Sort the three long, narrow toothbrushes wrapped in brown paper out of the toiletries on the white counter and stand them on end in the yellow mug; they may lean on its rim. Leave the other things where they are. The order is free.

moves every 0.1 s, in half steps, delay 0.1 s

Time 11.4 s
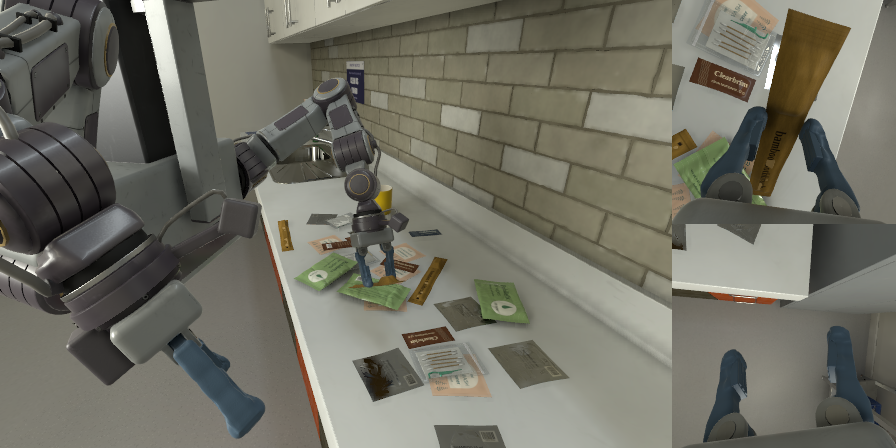C525 R478557294549587495553466423072e431492349 L517598391512588455405498470030e498523468

L503470560498548514500
L504470566498550514500
L502468570498550514500
L503470576498550514500
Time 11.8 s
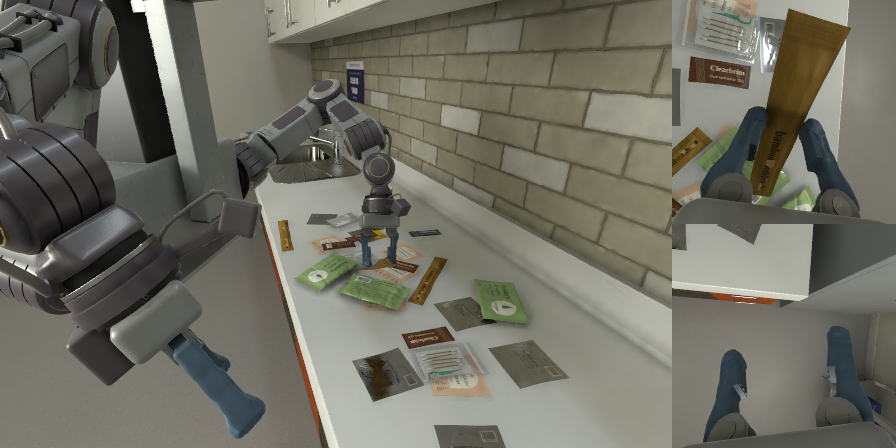C525 R478557294549587495553466423072e431492349 L517593400494588453401491495030e494524476

L503470578500550516500
L506472582500552516500
L506472584500552516500
L507472586500550516500
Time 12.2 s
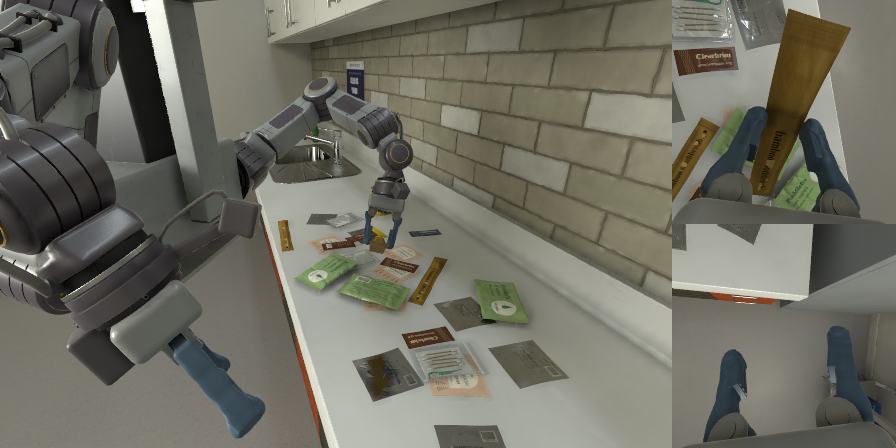C525 R478557294549587495553466423072e431492349 L518588412475587457404483522030e491522478

L505472588500550514500
L506472592500550514500
L506474594500550514500
L508474596500550516500
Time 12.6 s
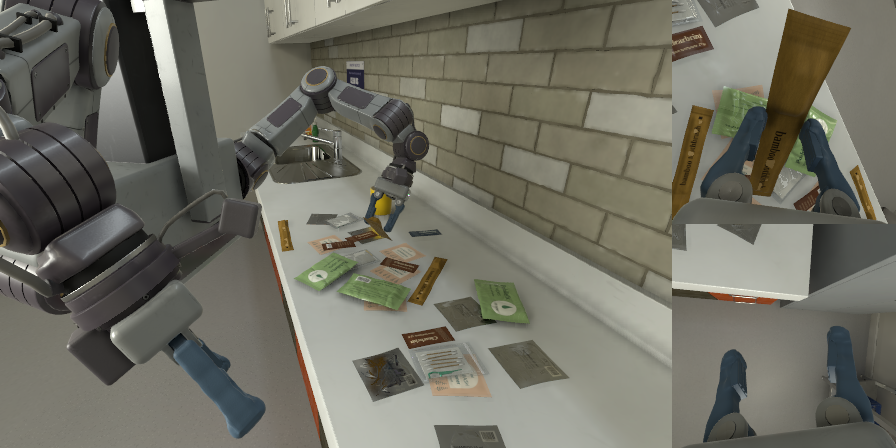C525 R479557294549587495553466423072e431492349 L519584427457583466416476548030e490516473

L510474598500550516500
L511474600500552514500
L511474601500552514500
L509474604502552514500
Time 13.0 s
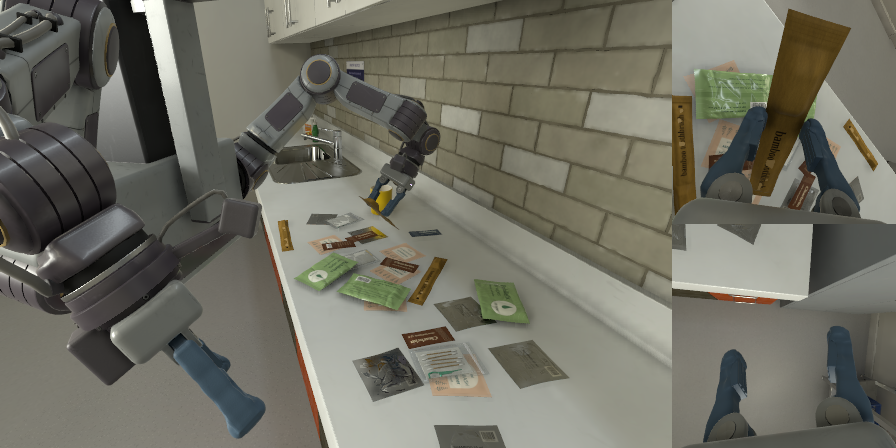C525 R479557294549587495553466423072e431492349 L520580444441578480436470571030e492510453

L510476606502552514500
L510476608502552514500
L510478608502552514500
L512478607502552516500
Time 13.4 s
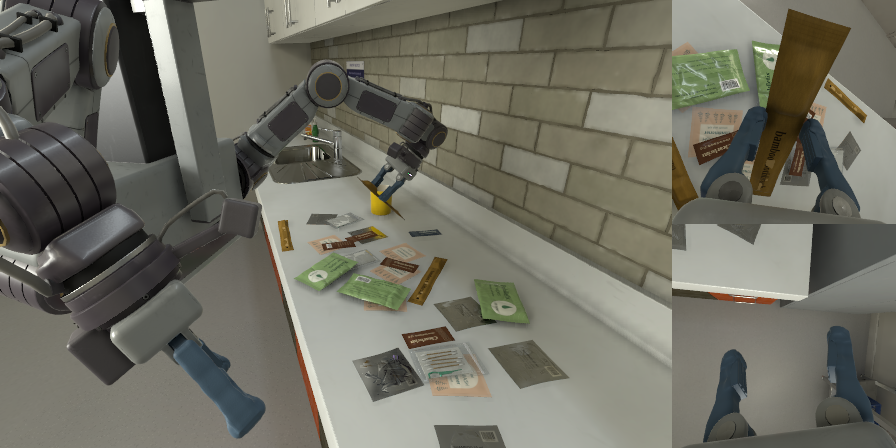C525 R479557294549587495553466423072e431492349 L522577459433574495457467584030e495512445

L512480607502552516500
L512480609500552516500
L512482609500552514500
L514482609500552514500
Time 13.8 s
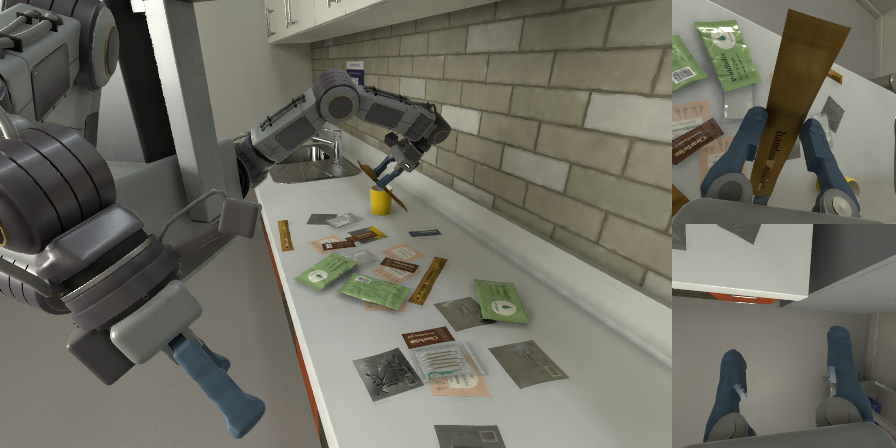C525 R479557294549587495553466423072e431492349 L523573476429569514485465593030e499518440

L514484609502552514500
L516484607502552514500
L516486607502554514500
L516486607500554514500
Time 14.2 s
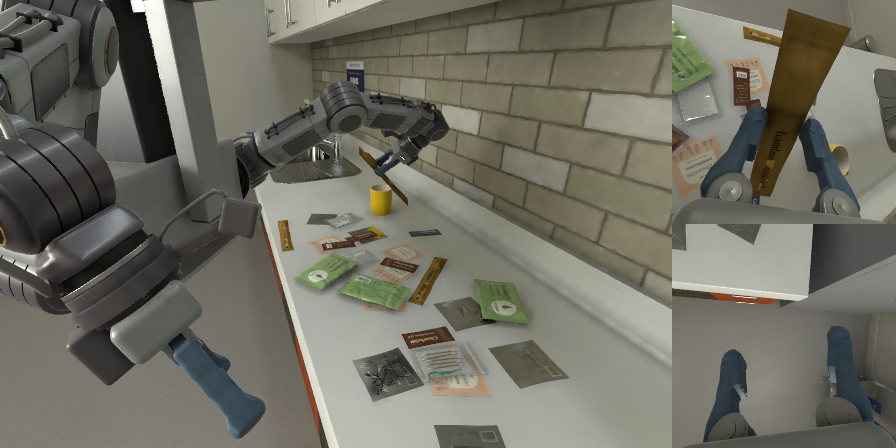C525 R479557294549587495553466423072e431492349 L525571493430564533513466593030e503524441

L516486607500552514500
L517488605500552514500
L517488603502552514500
L517490601500554514500
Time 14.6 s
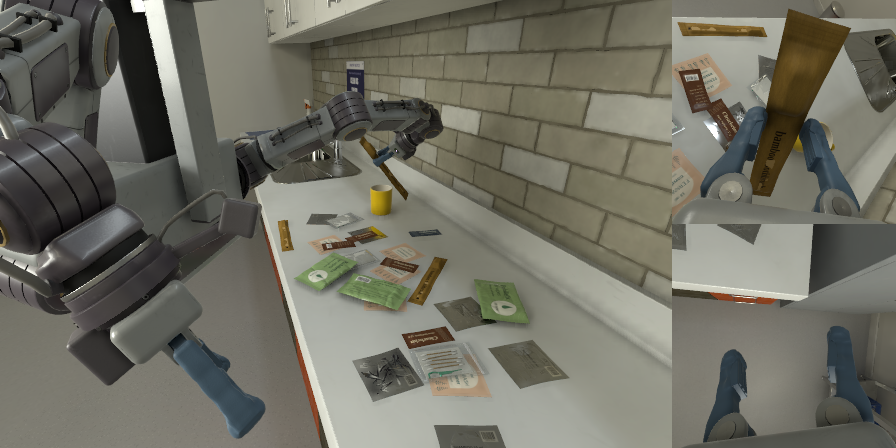C525 R478557294549587495553466423072e431492349 L528569510437559551541469586030e505529444

L519490600500554514500
L519492598500554514500
L518492596502552514500
L520494592502552514500
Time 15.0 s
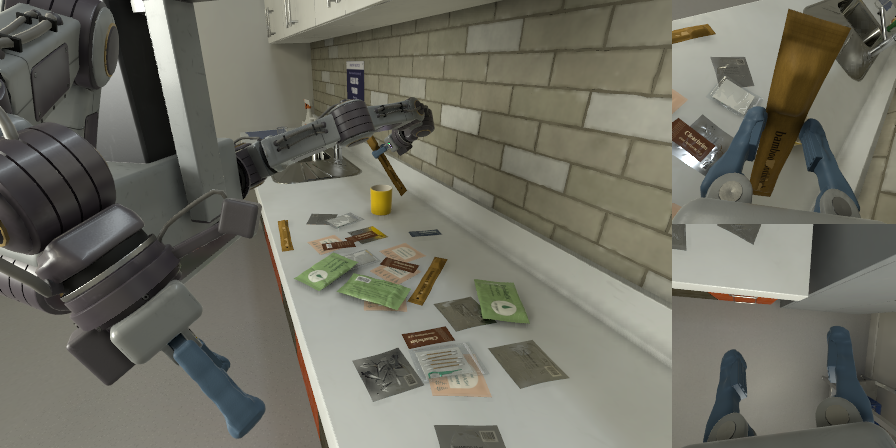C525 R478557294549587495553466423072e431492349 L530567526449555567565474571030e506533447

L519494590500552514500
L519494588500554512500
L519496586500554512500
L518496584500552512500
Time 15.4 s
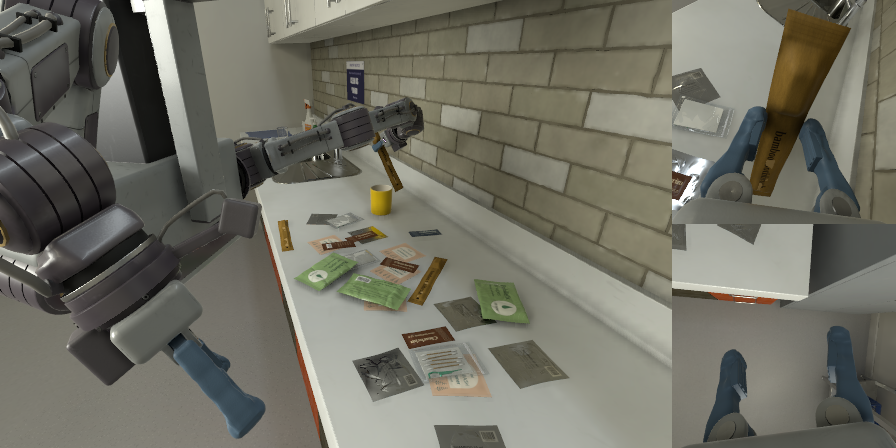C525 R479557294549587495553466423072e431492349 L533566540465552578584481550030e507536451

L520498580500552514500
L519498576500552514500
L519500572500554514500
L518500568500554512500
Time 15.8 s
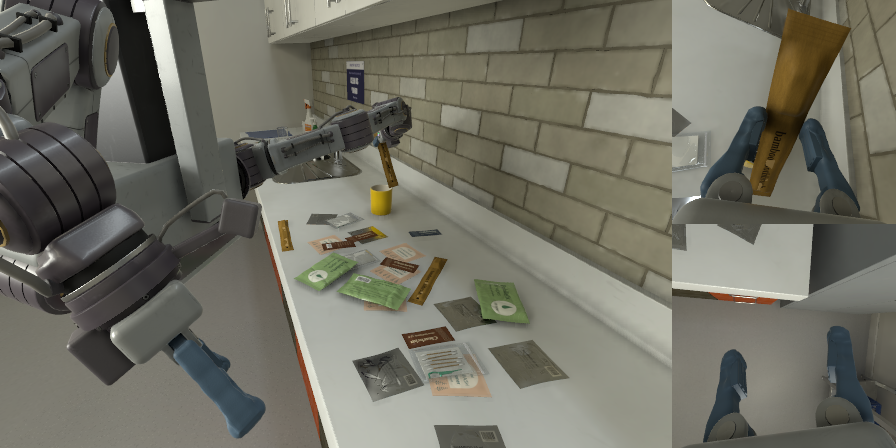C525 R479557294549587495553466423072e431492349 L535566553484550585596488525030e507538457

L518500564500552512500
L517502558500550512500
L516502552500548512500
L512502543499542510500
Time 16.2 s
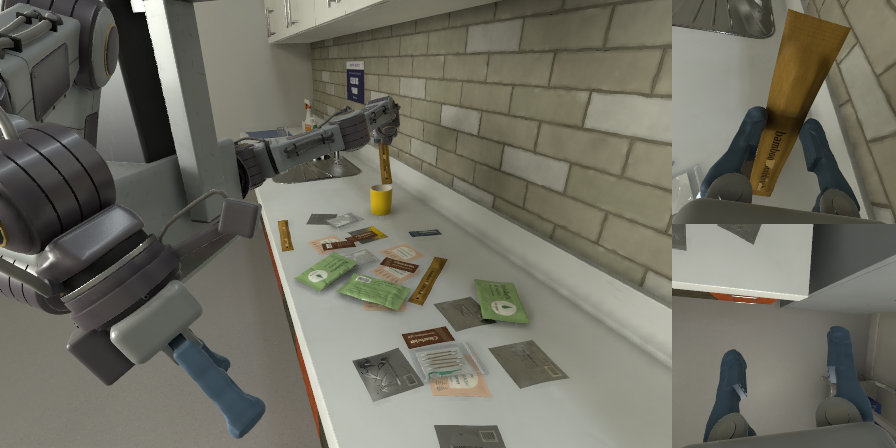C525 R478557294549587495553466423072e431492349 L538566564504551586600496498030e506539464

L511502531499534506500
L507502519501522504500
hold
hold
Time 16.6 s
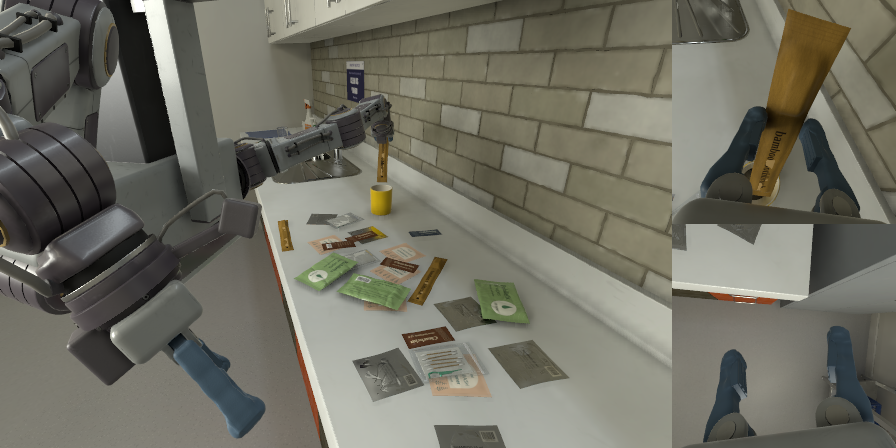C525 R478557294549587495553466423072e431492349 L539566570518552584598501479030e504539470

hold
hold
L502518502
L503536504
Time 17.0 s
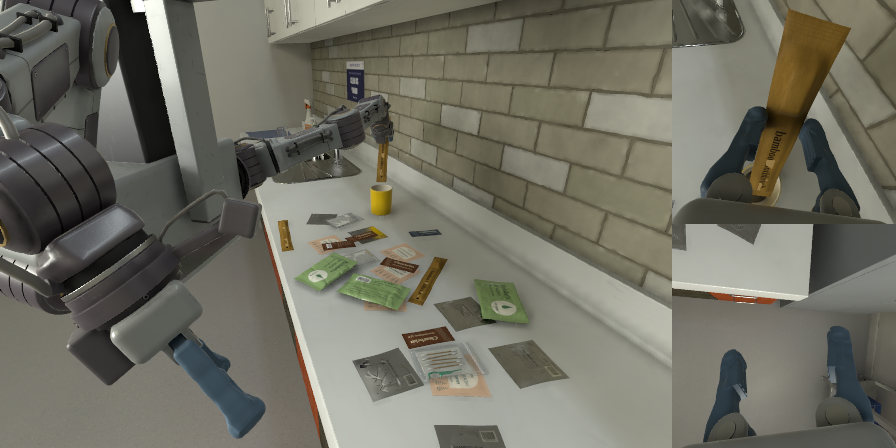C525 R479557294549587495553466423072e431492349 L540566570519551584597501477030e503540470

L500556502
L500566498
L497570492
L496572488
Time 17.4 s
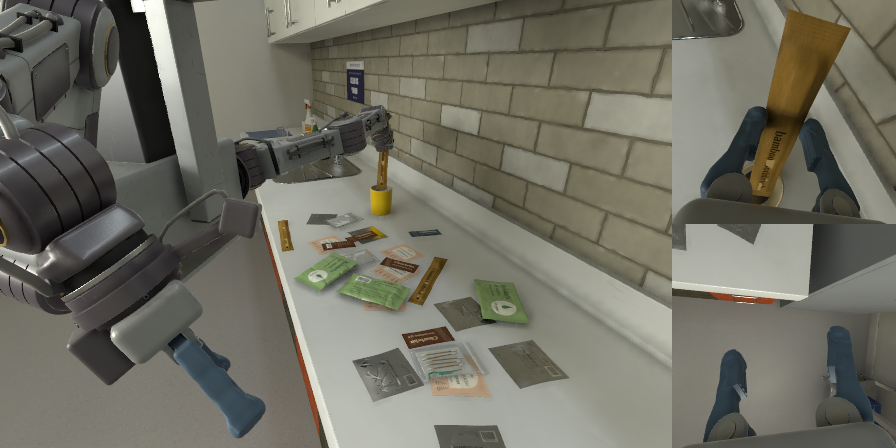C525 R479557294549587495553466423072e431492349 L540576570519551584597501477030e505545469

L498572486
L496572486
L496566486
L498558488
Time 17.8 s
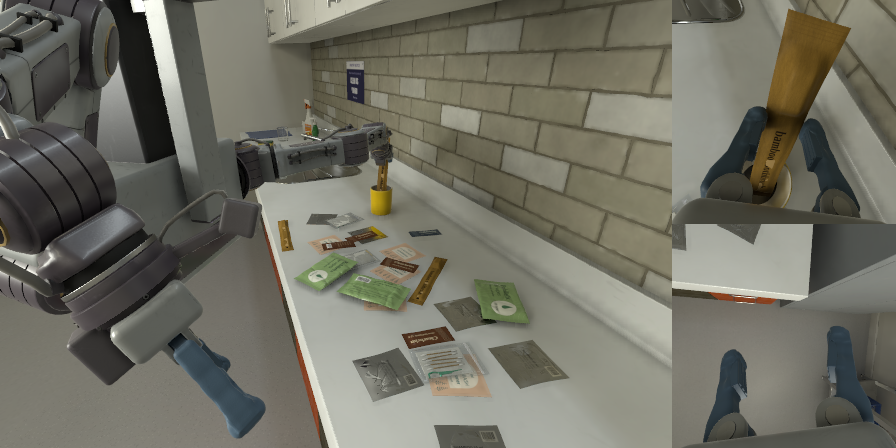C525 R479557294549587495553466423072e431492349 L539586569520551584597501477030e506550467

L497548490
L497538492
L499524494
hold
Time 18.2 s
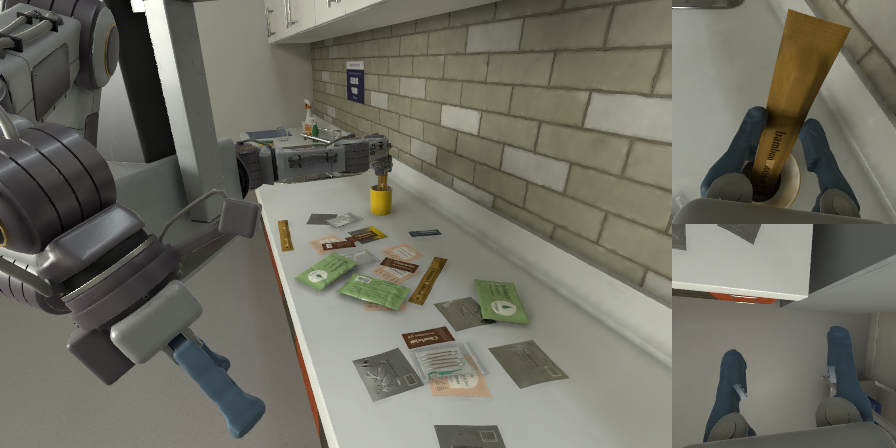C525 R478557294549587495553466423072e431492349 L539594567520551584597501477030e507555465

hold
L500502500
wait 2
L500500500498500500522
hold
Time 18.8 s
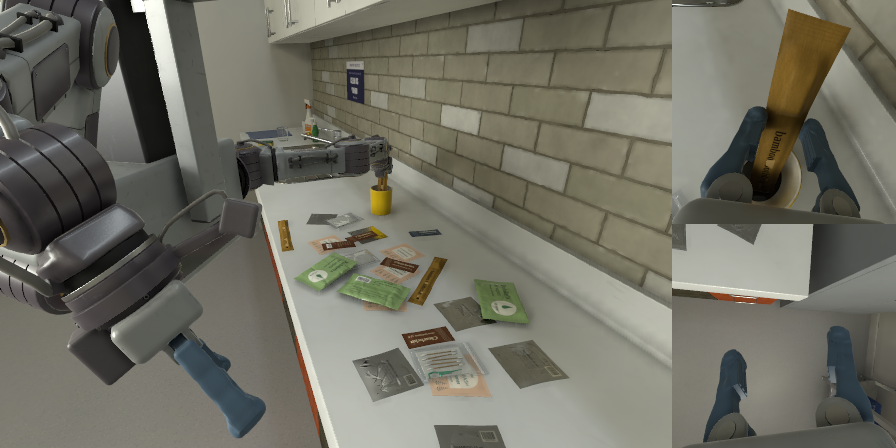C525 R479557294549587495553466423072e431492349 L539595567520551584597501477030e507556465

hold
L500500500
hold
hold
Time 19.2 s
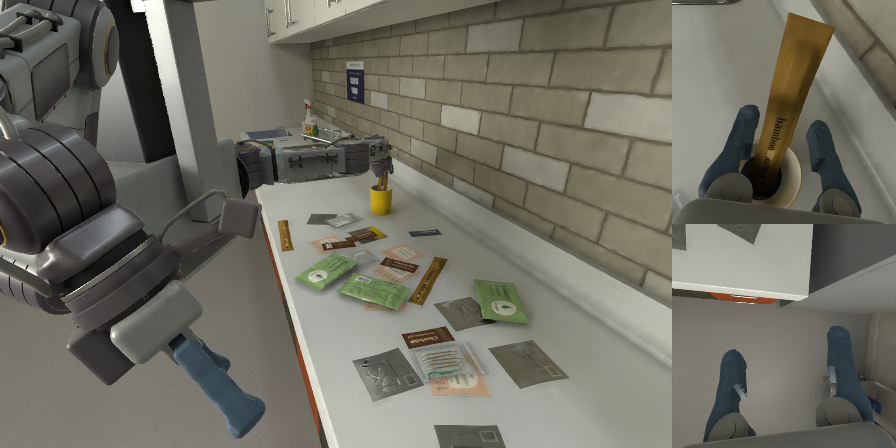C525 R479557294549587495553466423072e431492349 L539595567519552583597501477047e507556465

hold
hold
L499494492
L497486478
L494474456
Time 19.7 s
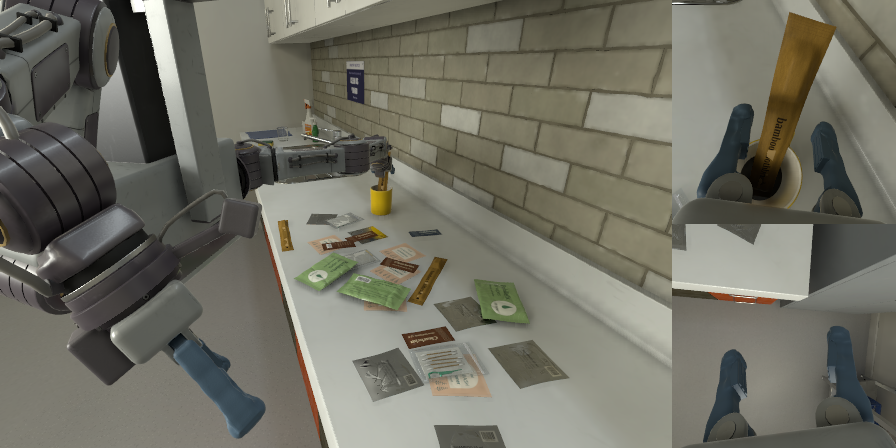C525 R479557294549587495553466423072e431492349 L539595567519552583597501477052e507556465

L490462435498502500500
L489454411492504499500
L490452388484508500500
L495458371476510502500
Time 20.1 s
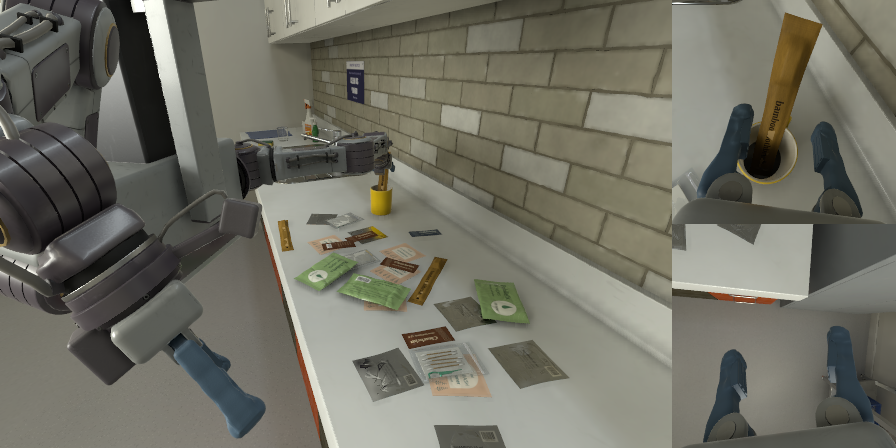C525 R479557294549587495553466423072e431492349 L538590558521553582597501475052e509552455

L500466363472512502500
L505476358470514500500
L511488355468514501500
L517500352468514501500
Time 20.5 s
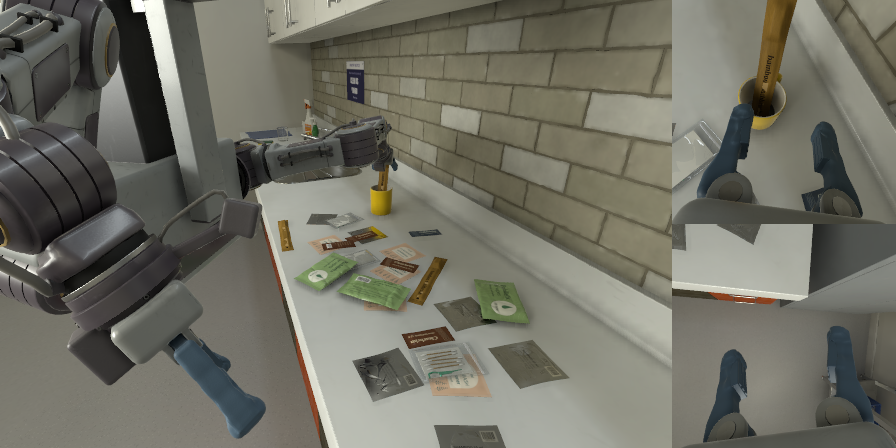C525 R479557294549587495553466423072e431492349 L537584537525563573595497469052e509542439

L521510353468514503500
L525522353466516503500
L529530356466516503500
L532538358466516503500
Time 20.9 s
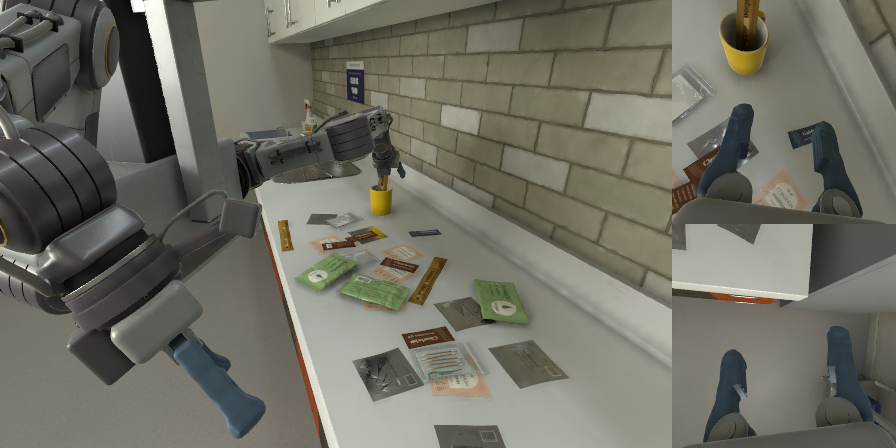C525 R479557294549587495553466423072e431492349 L540585514531574559592492463052e504536426

L534544360468514503500
L534552362468516503500
L534556364466516501500
L534560364466516501500
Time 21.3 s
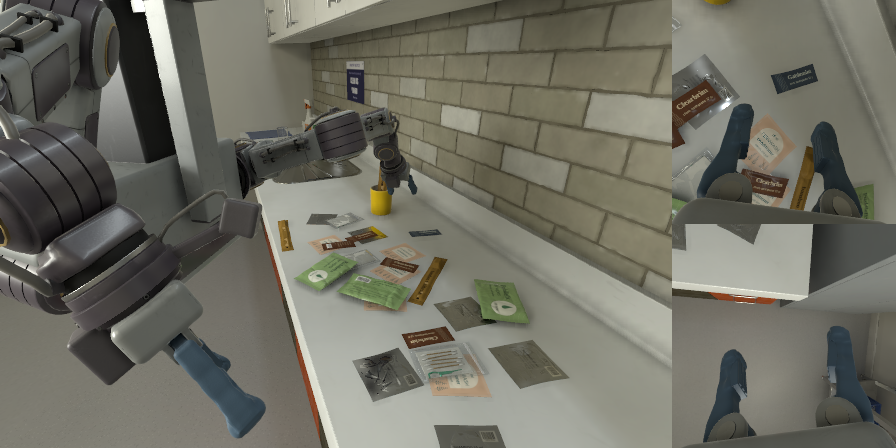C525 R479557294549587495553466423072e431492349 L545591492534584543589486457052e500534418

L535562365466516501500
L535566367464516503500e496514484
L535568369462518502500e503518493
L534568386465516507500
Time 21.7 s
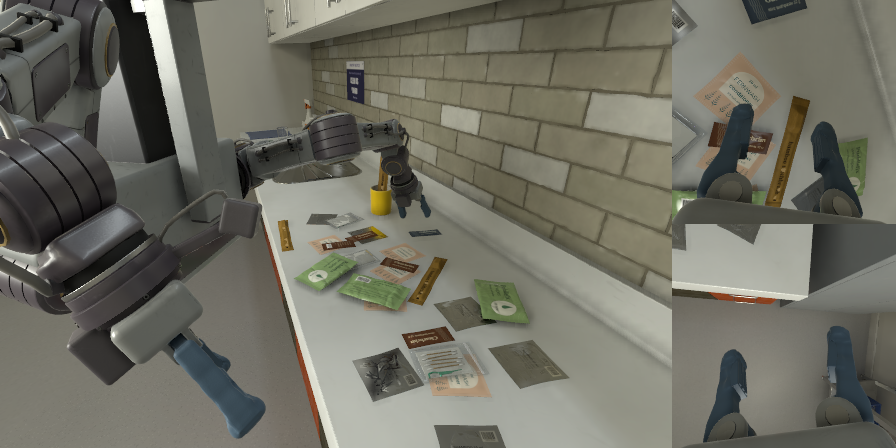C525 R479557294549587495553466423072e431492349 L551601470536590524585478453052e498534413

L531564410470514515500
L527558439477508526500
L523550464487504536500
L517544481494500543500
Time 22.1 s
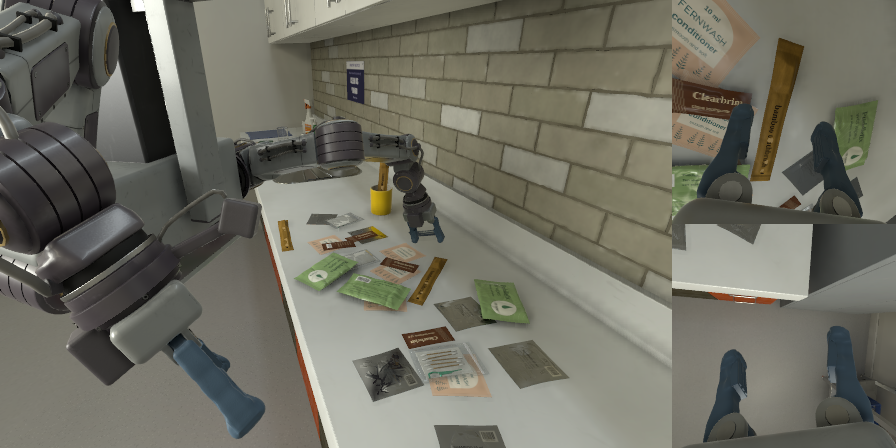C525 R478557294549587495553466423072e431492349 L556611454531595506583476451052e500537415

L513538492500498544500
L512538498501498536500
L512542502502500524500
L510540502
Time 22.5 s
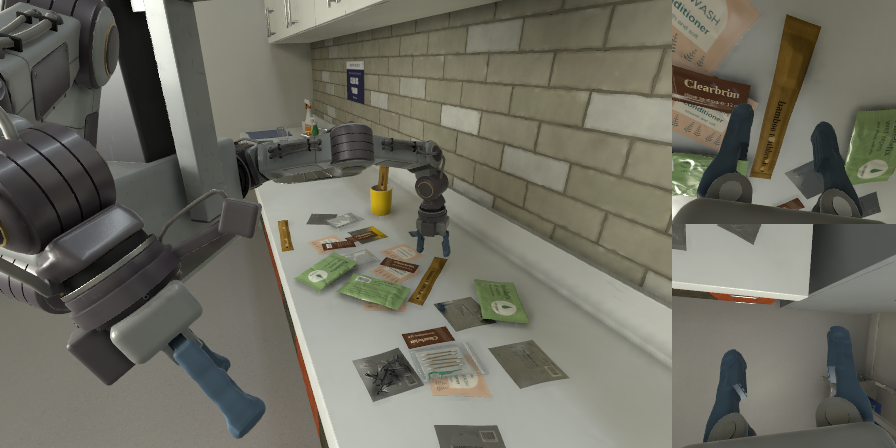C525 R479557294549587495553466423072e431492349 L559618452508600504587495451052e506542428

L506528501
L502514500
hold
hold
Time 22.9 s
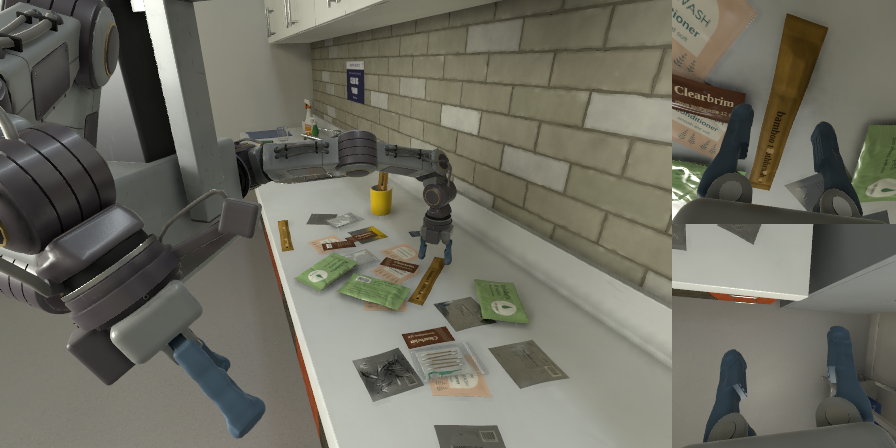C525 R478557294549587495553466423072e431492349 L560623452502600504587500451052e508546433

hold
L500516500500500500492
L498532502
L498542502
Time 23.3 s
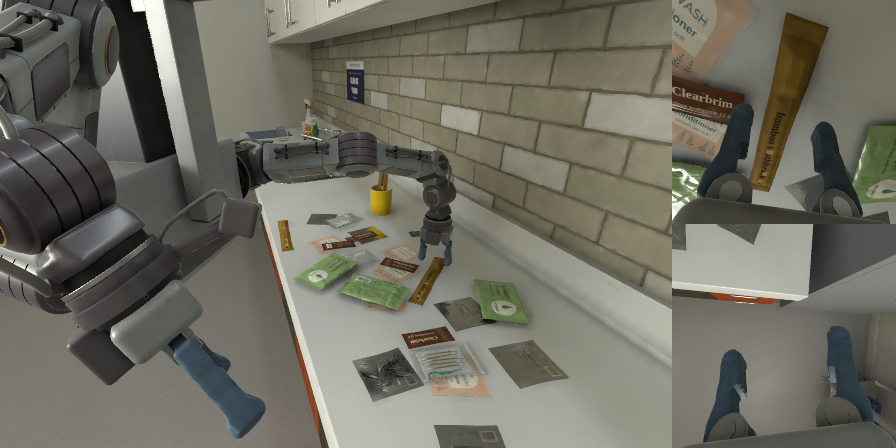C525 R479557294549587495553466423072e431492349 L560624452503600504587500451052e508546433

L498542502
L500534500
L500528500
hold
